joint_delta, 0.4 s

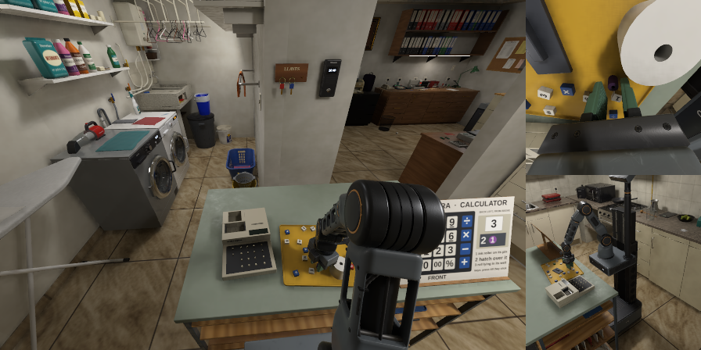R joints 14 20 131 0 29 -126, 384 -82 36, -1 1 -100, -93 -36 1, 24. Torso joints 497. Base. Camera 28 159 702, 82 -7 -57, -9 -100 0

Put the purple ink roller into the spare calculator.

R500507500500491505476 B500500500
